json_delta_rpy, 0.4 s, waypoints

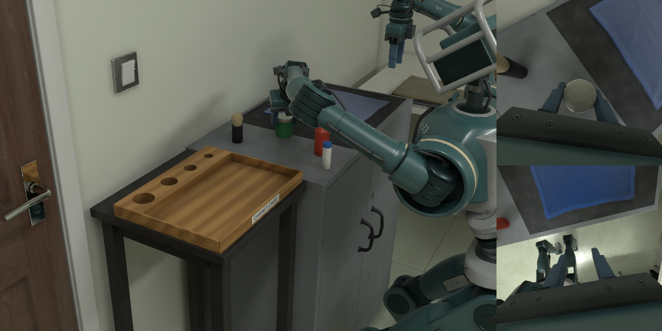R 327 -303 218, 0 0 -100, 0 -100 0, 46. L 563 -44 65, 33 -36 -87, -73 -68 0, 51. Base. Camera -221 1447 767, 46 -76 -45, -85 -52 0

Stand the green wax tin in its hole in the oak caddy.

{"right": {"position": {"x": -0.2, "y": 0.1, "z": 0.1}, "rotation": {"roll": -0.1, "pitch": 0.0, "yaw": -0.1}}, "left": {"position": {"x": 10.4, "y": 54.2, "z": 35.6}, "rotation": {"roll": 0.1, "pitch": 0.0, "yaw": 5.3}, "grip": 0.37}, "base": {"forward": 0.0, "left": -0.1, "turn_left": 0.0}}
